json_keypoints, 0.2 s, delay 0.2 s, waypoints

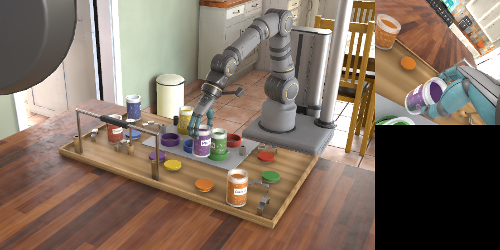R 523 -89 125, 0 0 -100, 98 -21 0, 49, tips 13 7 105, 20 69 105, 5 69 105. Base. Camera 1581 474 705, -78 -46 -42, -51 86 2
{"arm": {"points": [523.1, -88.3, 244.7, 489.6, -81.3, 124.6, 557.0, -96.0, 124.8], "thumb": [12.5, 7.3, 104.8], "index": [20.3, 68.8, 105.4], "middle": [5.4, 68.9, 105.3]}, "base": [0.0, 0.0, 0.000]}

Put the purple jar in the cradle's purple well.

{"arm": {"points": [491.3, -158.4, 257.4, 465.7, -149.8, 137.4, 517.3, -167.8, 137.5], "thumb": [13.7, 32.1, 100.9], "index": [18.9, 55.3, 103.6], "middle": [4.5, 56.4, 102.4]}, "base": [0.7, 0.2, 0.001]}
